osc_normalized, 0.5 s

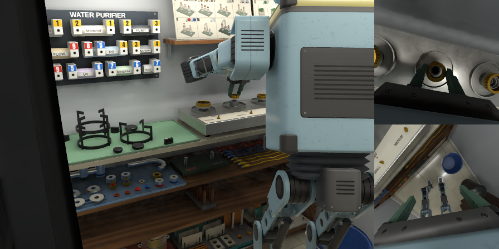R 310 -97 1053, 0 0 -100, 0 -100 0, 110. L 564 211 918, 30 16 -94, 48 -88 1, 47. Base. Camera -1009 421 1287, 95 2 -33, 2 -100 1

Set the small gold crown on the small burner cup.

[0.000, 0.000, 0.000, 0.000, 0.000, 0.000, -1.00, 0.005, -0.007, -0.010, 0.000, 0.000, 0.000, 0.30, 0.000, 0.000, 0.000]
